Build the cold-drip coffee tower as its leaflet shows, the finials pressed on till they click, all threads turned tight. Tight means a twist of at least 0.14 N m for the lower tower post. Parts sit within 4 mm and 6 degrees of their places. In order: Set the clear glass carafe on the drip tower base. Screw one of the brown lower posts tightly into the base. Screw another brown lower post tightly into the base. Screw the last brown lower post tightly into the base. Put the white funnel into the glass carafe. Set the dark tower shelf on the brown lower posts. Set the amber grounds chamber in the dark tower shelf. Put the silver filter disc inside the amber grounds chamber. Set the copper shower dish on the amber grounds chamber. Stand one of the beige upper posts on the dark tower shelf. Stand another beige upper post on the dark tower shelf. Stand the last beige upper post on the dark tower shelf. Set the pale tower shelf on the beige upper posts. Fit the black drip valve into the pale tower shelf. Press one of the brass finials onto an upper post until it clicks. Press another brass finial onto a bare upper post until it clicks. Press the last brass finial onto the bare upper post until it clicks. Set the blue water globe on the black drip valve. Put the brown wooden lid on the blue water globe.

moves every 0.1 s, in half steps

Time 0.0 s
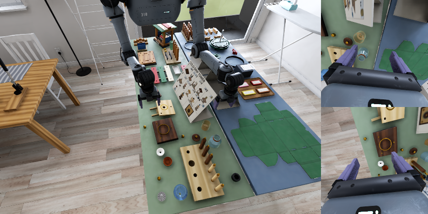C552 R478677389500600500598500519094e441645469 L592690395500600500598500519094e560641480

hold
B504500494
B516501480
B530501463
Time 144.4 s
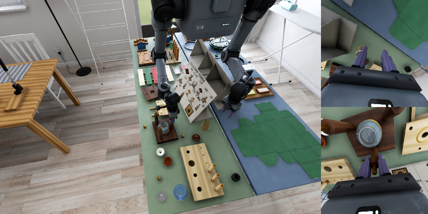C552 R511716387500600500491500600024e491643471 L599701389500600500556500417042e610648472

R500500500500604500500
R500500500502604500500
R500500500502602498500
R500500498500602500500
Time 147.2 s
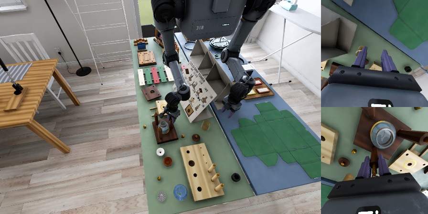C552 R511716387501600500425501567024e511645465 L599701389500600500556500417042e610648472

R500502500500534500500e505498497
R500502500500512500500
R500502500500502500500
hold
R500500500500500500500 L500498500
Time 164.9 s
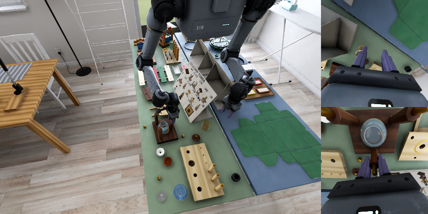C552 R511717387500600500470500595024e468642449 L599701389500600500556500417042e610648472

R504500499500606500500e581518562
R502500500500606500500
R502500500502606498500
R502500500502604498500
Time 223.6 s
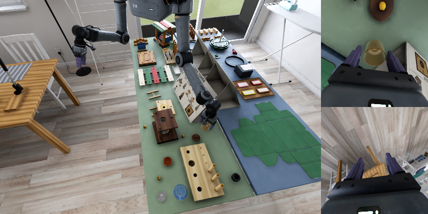C552 R353656465475591466506467406063e414648549 L573733388500600500430500572072e532643459

L500500500500500500460
L500500500500498500460
L500500500500498500460
L500500500500500500490
L500500500500500500490
L500500500500500500490
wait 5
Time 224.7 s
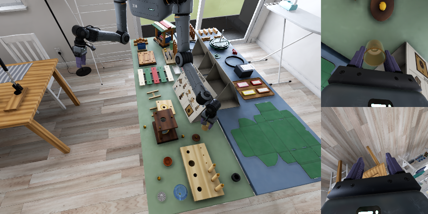C552 R353656465475591466506467406063e414648549 L573733388500600500430500571055e532643459

L497486501500502500500
L490470501500508500500
L475446498500520500500
L454422497500534500500
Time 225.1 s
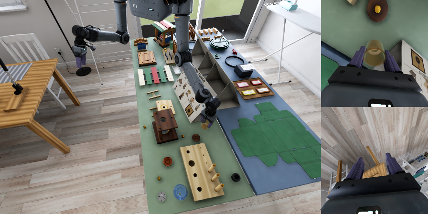C552 R353656465475591466506467406063e414648549 L570726388500600500436501576055e530644463

L429410495500552500500
L410408496502568501500
L398408495502580501500
L392408494502588501500
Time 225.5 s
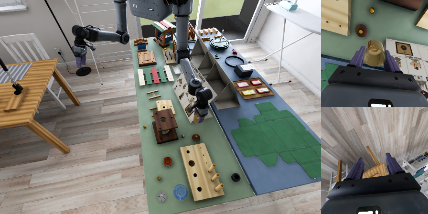C552 R353656465475591466506467406063e414648549 L552706387501600499479501598055e530647474

L390410493502590501500
L391414491502590501500e481500497
L390436493502588501500
L388460492500588500500
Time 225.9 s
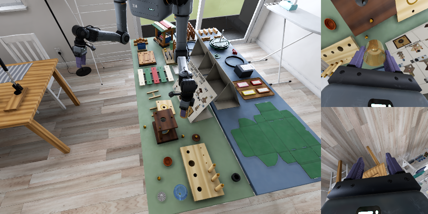C552 R353656465475591466506467406063e414648549 L530689385501600500539500592055e527647475

L390480493500588500500
L396492492500584500500
L409498493502572501500
L424500496502556501500
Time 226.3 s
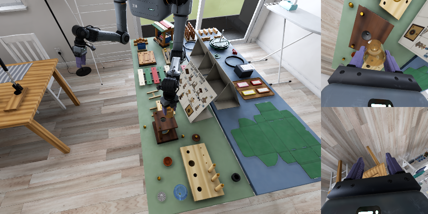C552 R353656465475591466506467406063e414648549 L504686384501600500590499544055e521647471

L447502497499538502500
L471504498499524502500
L488510500
L496518499500502500500
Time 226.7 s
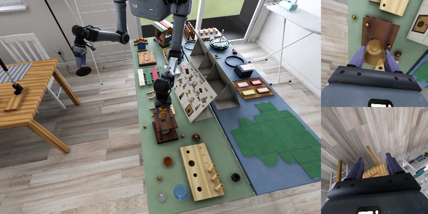C552 R353656465475591466506467406063e414648549 L496687383500600499597500525055e518646470

L502514501
L503504499
hold
hold
L500500500
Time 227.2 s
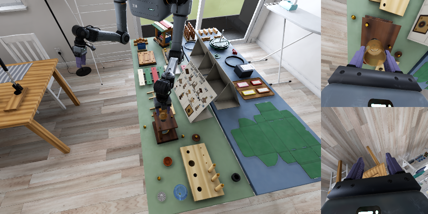C552 R353656465475591466506467406063e414648549 L497689383500600499597500525055e518646470

L500504500
L500508500
L500510500
L500510500
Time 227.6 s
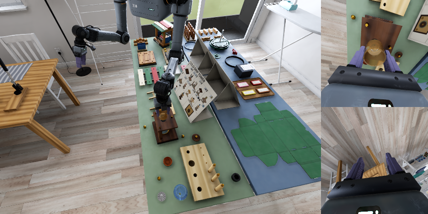C552 R353656465475591466506467406063e414648549 L497691383500600499597500525055e519646471

L500510500
L500510500
L500512500
L500512500
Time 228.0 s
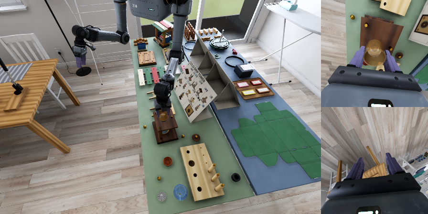C552 R353656465475591466506467406063e414648549 L497693383500600499597500525055e519646471

L500510500
L500510500
L500510500
L500510500
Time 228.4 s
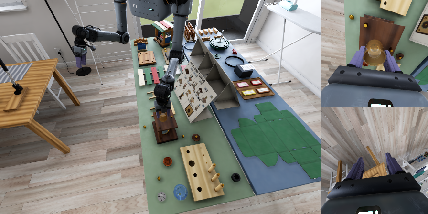C552 R353656465475591466506467406063e414648549 L497696383500600499597500525055e520646471

L498510499
L500510500
L500510500
L500512500
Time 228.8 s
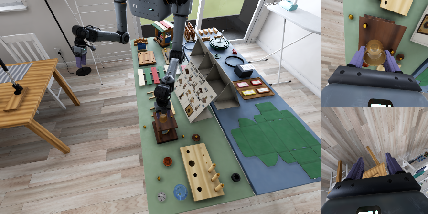C552 R353656465475591466506467406063e414648549 L497698383500600499597500525055e520646471

L500510500
hold
hold
L500504500500500500513
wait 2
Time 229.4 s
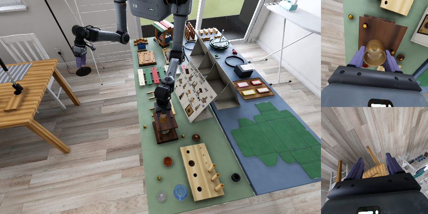C552 R353656465475591466506467406063e414648549 L497699383500600500597500525055e520646471

hold
hold
hold
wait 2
L500484500
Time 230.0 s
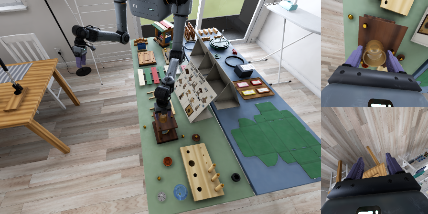C552 R353656465475591466506467406063e414648549 L497699383500600500597500525068e520646471

L500468500
L500446500
L500430500
L500440500
